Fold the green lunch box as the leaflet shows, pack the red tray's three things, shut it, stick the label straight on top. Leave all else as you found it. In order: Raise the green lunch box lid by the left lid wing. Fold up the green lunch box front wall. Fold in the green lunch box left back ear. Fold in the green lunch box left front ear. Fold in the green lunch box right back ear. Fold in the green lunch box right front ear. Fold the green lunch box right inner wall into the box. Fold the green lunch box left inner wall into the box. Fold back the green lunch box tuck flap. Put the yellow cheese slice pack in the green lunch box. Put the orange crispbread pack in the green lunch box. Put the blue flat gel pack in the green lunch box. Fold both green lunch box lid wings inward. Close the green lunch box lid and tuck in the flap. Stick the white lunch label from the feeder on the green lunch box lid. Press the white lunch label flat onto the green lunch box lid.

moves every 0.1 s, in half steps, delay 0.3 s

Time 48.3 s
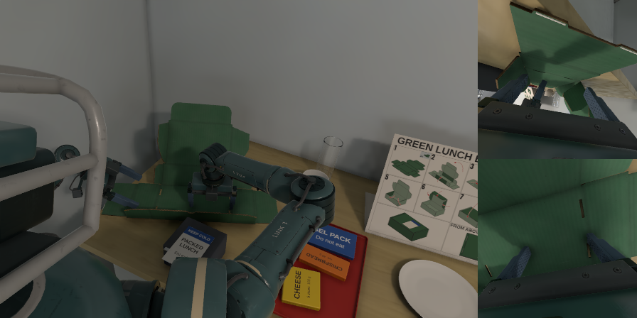C536 R495675430500598519600500499110e545605366 L439669432579560514483500599110e368658360

L527504446499486502500e495532458
L562502491497490501500e532514500
L557502536498496499500
L532502563
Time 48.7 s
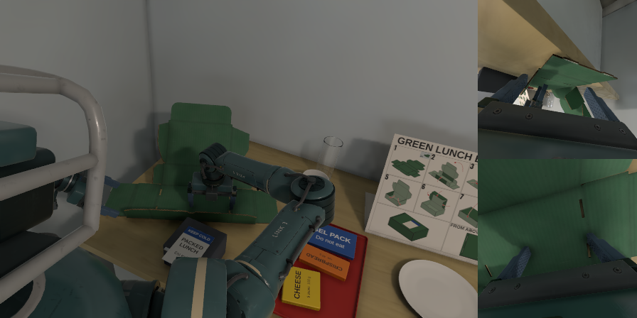C536 R495675430500598519600500499110e545605366 L429669421576561523472500596110e356664348

L532502575501508496500
L550502572504518491500
L577502550504532483500
L598502523503542478500
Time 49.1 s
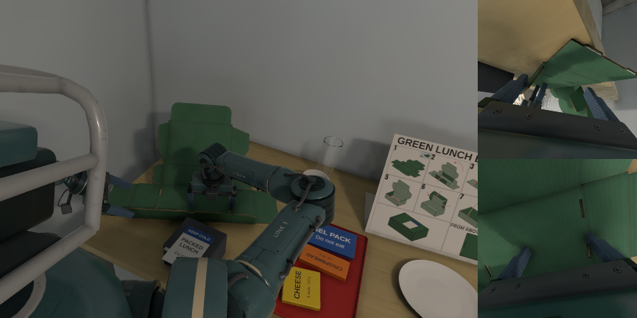C536 R495675430500598519600500499110e545605366 L439669427575561525468500595110e366662355

L609510504503534478500
L604518496502516482500e578490509
R511534495 L571518492500504490500e549506495
L533516491499500497500
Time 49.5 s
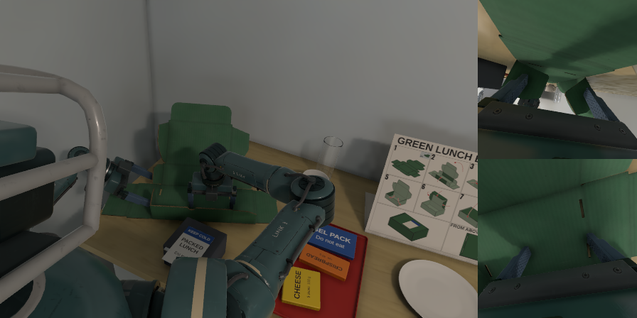C536 R495675430500598519600500499110e545605366 L456669435587550505494501600110e382654366

hold
hold
L501506503
hold
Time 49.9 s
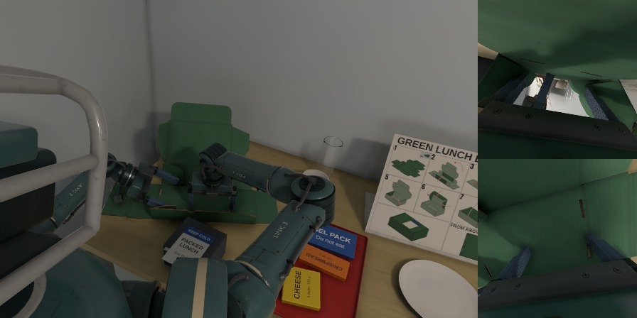C536 R495675430500598519600500499110e545605366 L469671434590544501498500600110e389655365

hold
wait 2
L497502505500500500490
L478498514
L458494520499500502490
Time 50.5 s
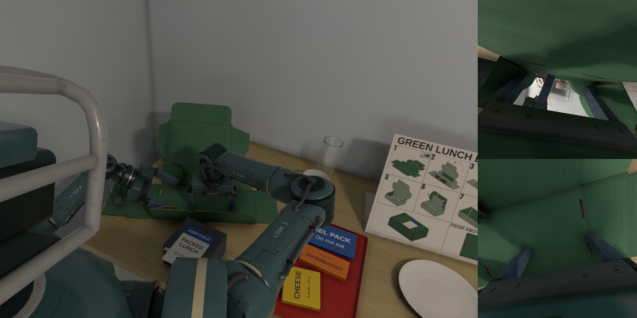C536 R495675430500598519600500499110e545605366 L469671433590544502498500600110e388655365

L442490514498500506491
L441490506499500512500
L447492503500500514500
L456490501498500513519
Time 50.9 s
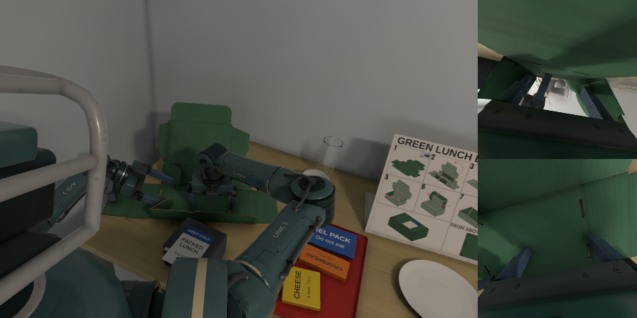C536 R495675430500598519600500499110e545605366 L460670435589545502498500600090e384654366

L460472499496500502500
L467450499496500492500
L493436514493500488500
L523432530492500487500
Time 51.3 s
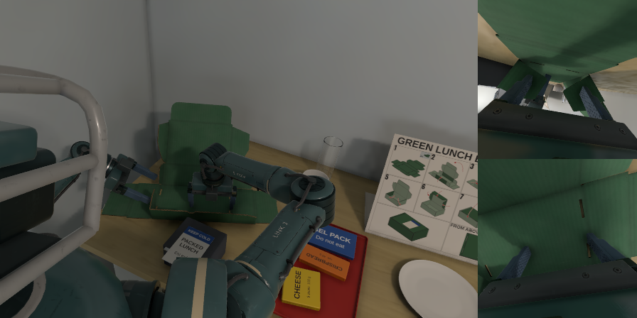C536 R495675430500598519600500499110e545605366 L449665435586551502498501600103e376653366

L551458535493500481500e551468525
L562490530495500475500e558486510
L542514516488498482500
L514522505477498494500
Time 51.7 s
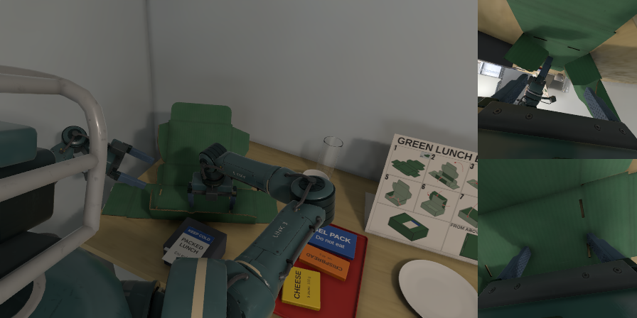C536 R495675430500598519600500499110e545605366 L451653439590544500498505600110e377648369

L503520481481500499500
L502518458490500500500
L503520446489500502500
L503526449486500503500
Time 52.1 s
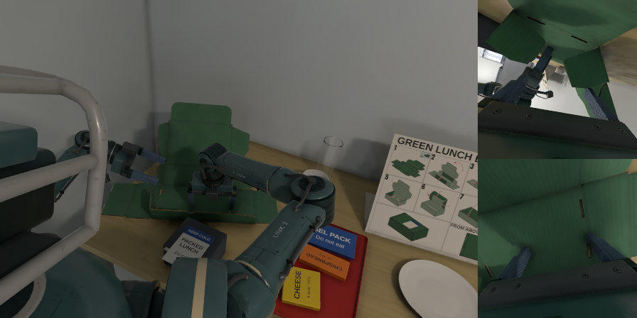C536 R495675430500598519600500499110e545605366 L458655439594533496498517599110e385647371

L501532470503500502500
L502536489523500501500
L503534507525500502500
L504532515515500503488
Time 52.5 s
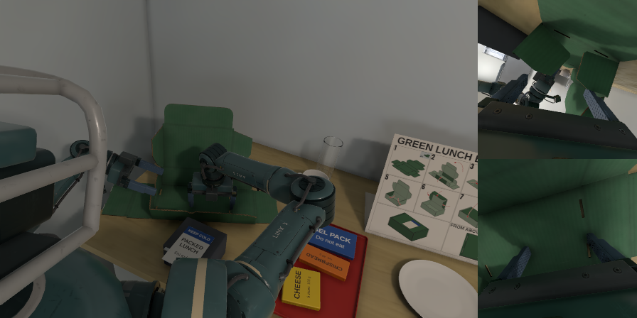C536 R495675430500598519600500499110e545605366 L458657429594533496498518598109e381657364

L505534521509500504500
L508540517508500506478
L506540509506500506500
hold
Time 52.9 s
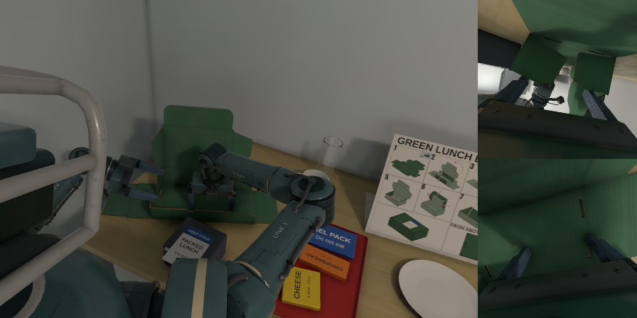C536 R495675430500598519600500499110e545605366 L458659431595532501498503600101e380658362

hold
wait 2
R527506496 L503540499
R544480496494502501480 L503544499500502507509
R555454501492512509500
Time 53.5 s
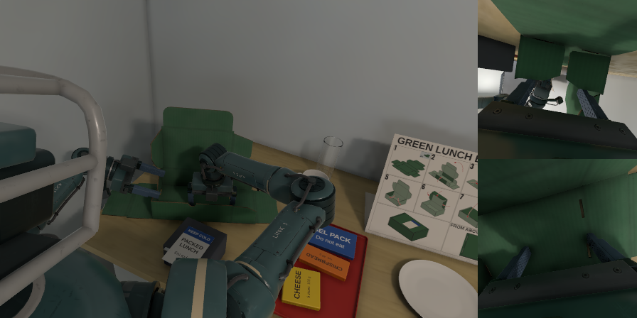C536 R495675430500598519600500499110e545605366 L459660432595531503498499600082e381658363

R549444506488524518500 L499544497497500508500
R544460510482536526500 L498544496496500509500
R543474512478546533500 L498544496496500509500
R540482512475550536500
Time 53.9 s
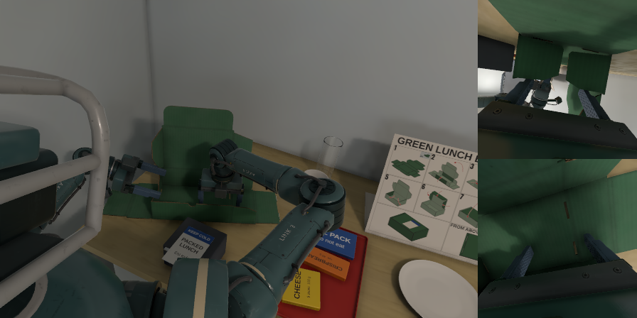C536 R503670429498599516600503495095e550603363 L460660433595531502498499600089e382657363

R536482515475550536500
R536482515475550536500
R535484516475550536490
R528494519478552533500
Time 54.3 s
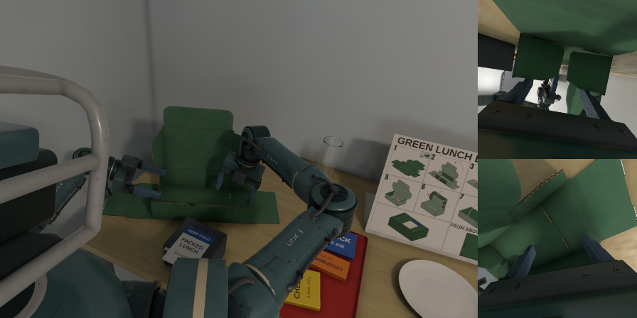C536 R512662431478597504590522462090e553604360 L460660432595531502498500600089e382658363

R522504525477556530500
R521512526477558528500
R519516530476558525500e496514502
R518518531477558523500e498514499
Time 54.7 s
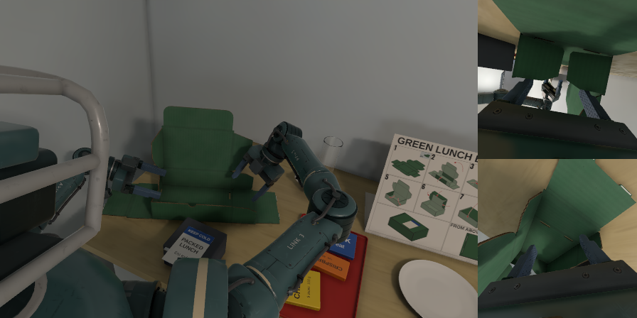C536 R519658434453588500560533427079e553607360 L460660432595531502498500600089e382658363

R518518531479556524500e500518500
R522518532478558526500
R519518532479558524500
R509520533480554525500
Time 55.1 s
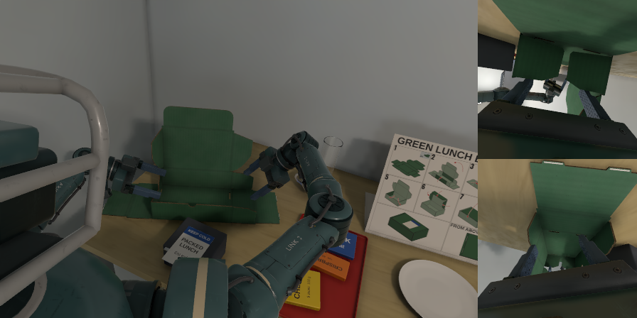C536 R523660439438578510517525405080e552611360 L460660432595531502498500600089e382657363

R496522531483546525500
R472524527490530518500
R449526514497510512500
R461518476500490507500
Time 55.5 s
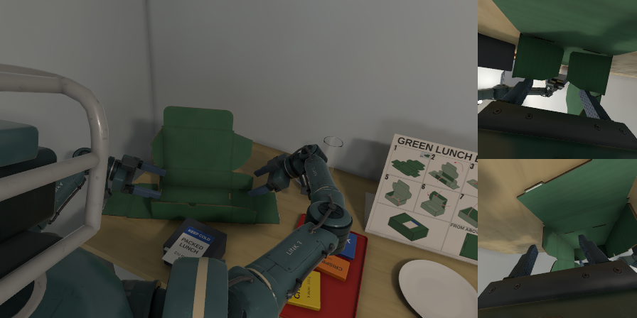C536 R526664447431567527468505406080e553617359 L460660432595531502498500600089e382657363

R482510437501472503500
R485502422502460504500
R465504430500456510500
R437504457500458517500
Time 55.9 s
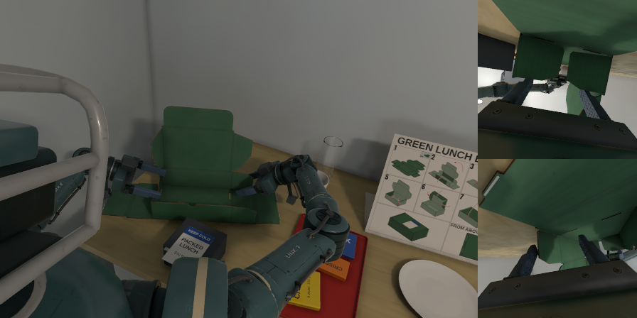C536 R518668447427562529462499407080e554619357 L460660432595531502498500600089e382657363

R421504485500464522500e456520543
R437504503500478514500
R476504508499494504524
R544502503500510490500
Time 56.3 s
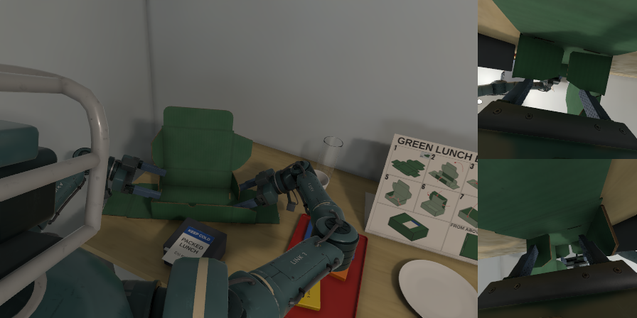C536 R511668432417556507491500400080e555621355 L460660432595531502498500600089e382657363

R602502499498522477500
R611502500498522482500
R590504503498516492500
R579504505499514494500
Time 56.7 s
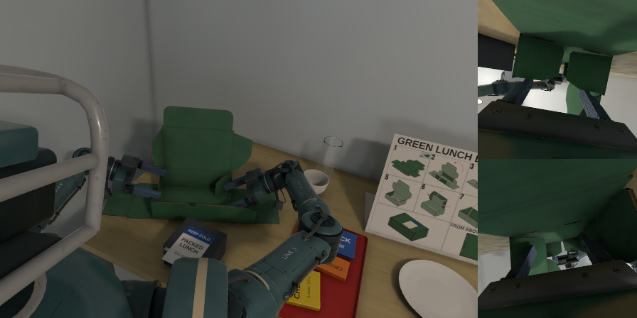C536 R510668432417555504495500400095e555620356 L460660432595531502498500600089e382657363

R574504497498514496500
R553504468499514497500
R529504435500516500500
R489500442500514500500
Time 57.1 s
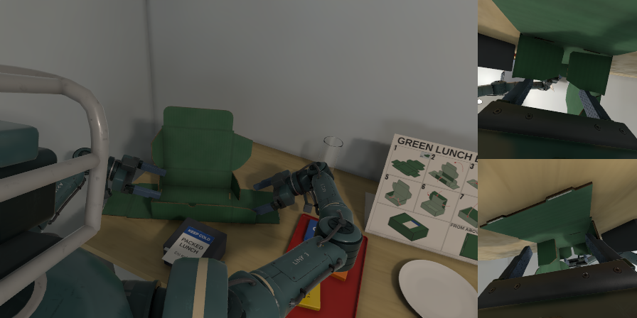C536 R528668432422561513484500401104e558619353 L460660432595531502498500600089e382657363

R446500476500510500500e526482450
R438502521500506500500e499492502
R463504555e476506549
R472506563499496504500
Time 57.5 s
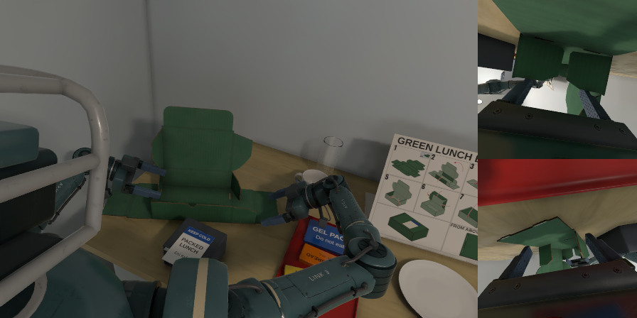C536 R533668421425562523472500404104e569616336 L460660432595531502498500600089e382657363

R458504551500488507482
R433504532503474514500
R407504519503458521506
R394508510503460524500
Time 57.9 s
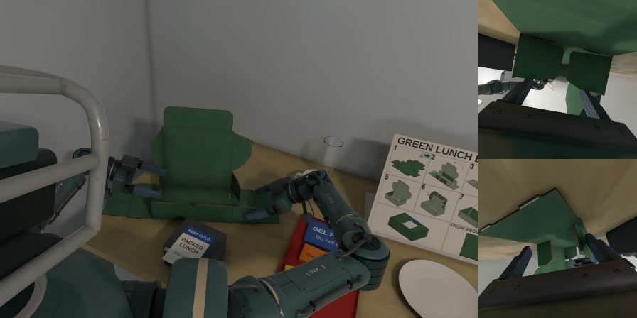C536 R524668429424561523471500404104e565617344 L460660432595531502498500600089e382658363

R388516504503476521500
R408518500500488514500
R450516502
R484510502
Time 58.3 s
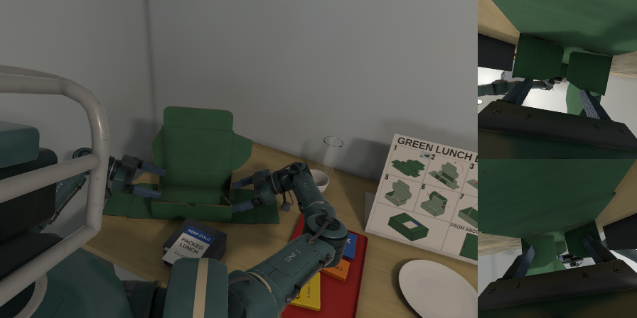C536 R508668433413550504495500400099e552624359 L460660432595531502498500600089e382658363

hold
hold
hold
hold
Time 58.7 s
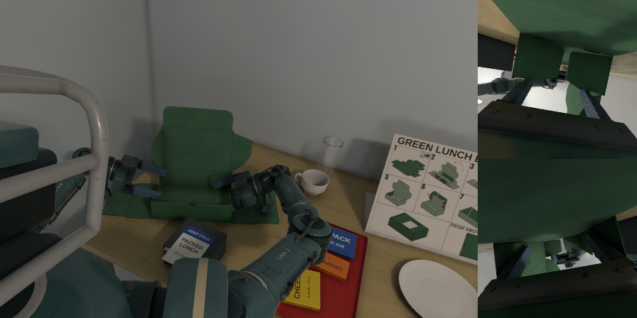C536 R495670433410544500501500400109e547627361 L460660432595531502498500600089e382658363

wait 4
R503506502500500500490
R522500503
R547494503498500499490
R561490503499500494491
R564490502501500488500
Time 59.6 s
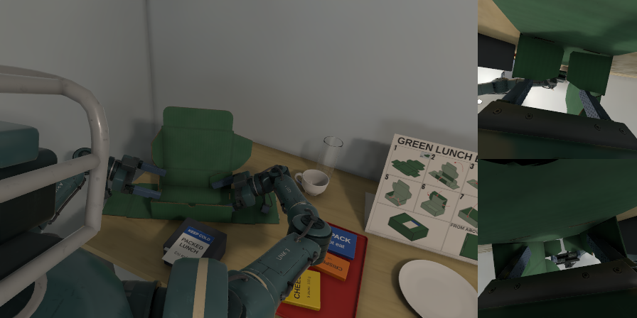C536 R495670433410544499501500400104e547627361 L460660432595531502498500600089e382658363

R558492503500500486500
R553492504501498484460 L497542498499500509487
R553490504513488477460 L497544498
R561486503529476469460 L497546498
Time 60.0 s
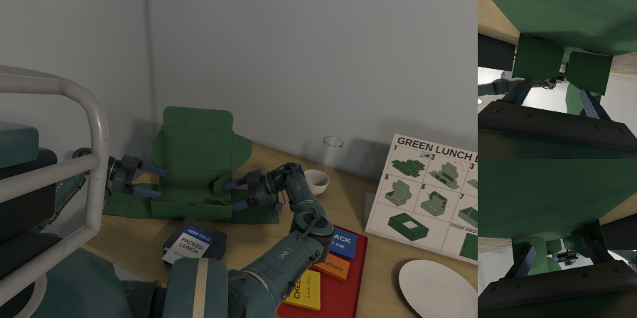C536 R506668433412548499501500400090e548625361 L460660432595531502498500600089e382658363

R562488501534466465460 L497546501
R557496502531462465460e498462506 L497546501
R548502501528456466460
R543504500527452467460
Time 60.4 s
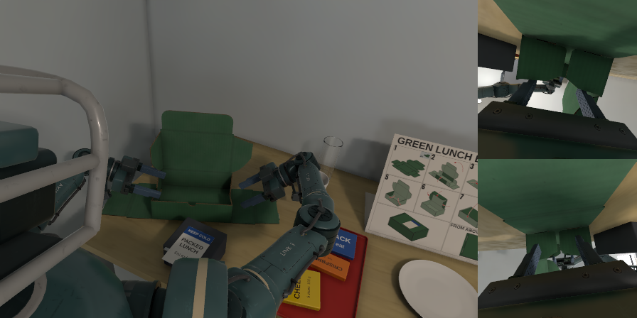C536 R519665433422562498511511401063e550619361 L460660432595531502498502600076e382658363

R540506501526450469464
R539506503524450468500
R541506504525450466500
R543504505524450468500
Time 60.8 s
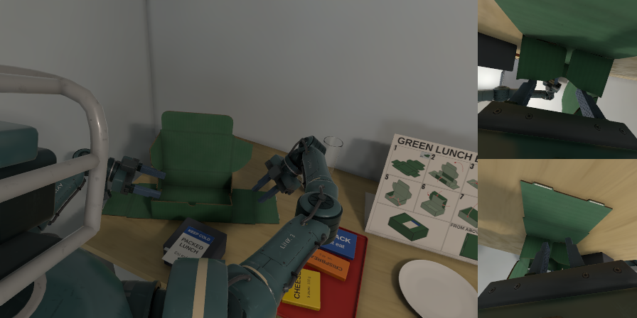C536 R530664432442581493546526415027e549612363 L460660432595531501498503600076e382658363

R543504505524450468500
R542504506526450469500
R542504506526450469500
R540504508526452469500
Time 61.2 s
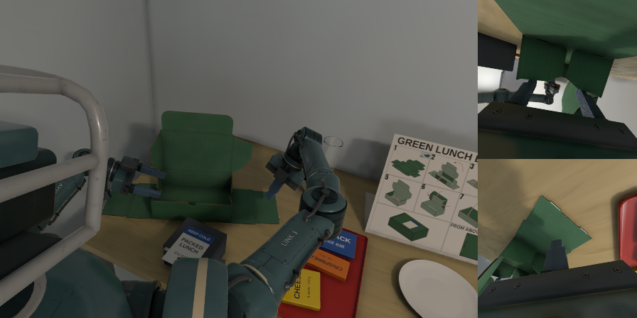C536 R539665432466594493579525444000e550608362 L460660432595531501498503600076e382658363

R536512507523456470500
R529522507520462475500
R515536506512476486500
R505550503503492495500
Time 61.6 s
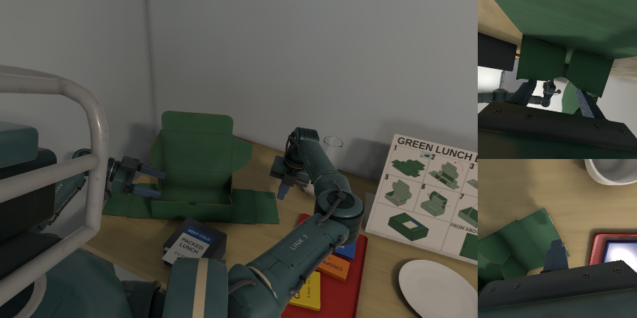C536 R548665433489599505598511481000e556605356 L460660432595531501498503600076e382658363

R501550503
R499544504
R501528503500500500500
hold
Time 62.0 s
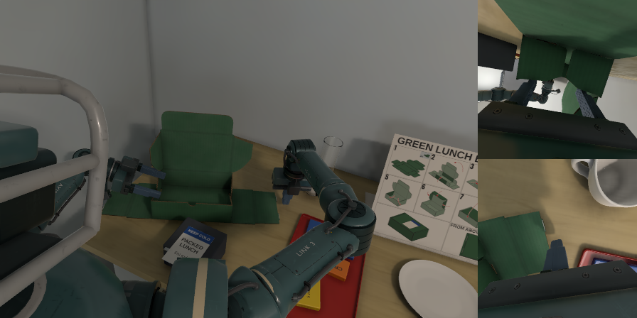C536 R552672433500599514600500501000e560607353 L460660432595531501498503600076e382658363

L499546502
hold
R498512503
R489508505e496494507 Le499508494
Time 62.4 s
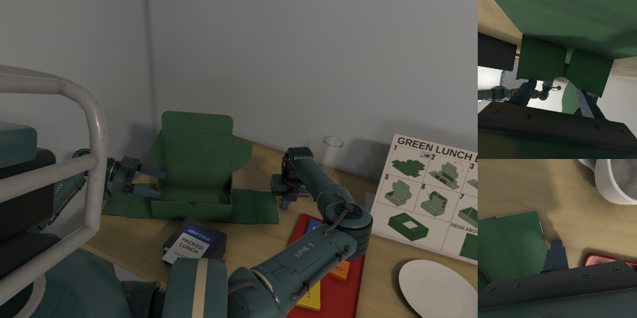C536 R552676434500599515600500501000e559609353 L460660432595531501498503600076e382658363

R480506508
R473506508
R479504505
R488494504
R491482503
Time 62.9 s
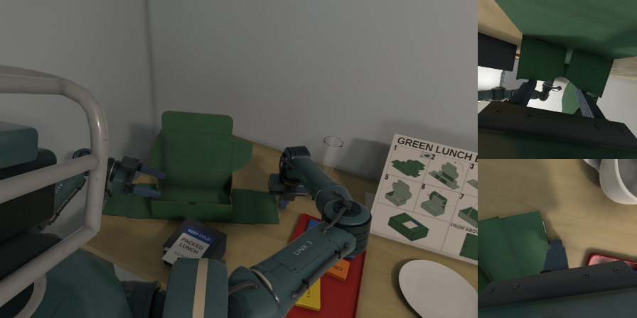C536 R549676434501599514600499501000e559608354 L460660432595531501498503600076e382658363

R488472504499498504500
R482468505498498506500
R478466504499498509500
R471468504499498509500
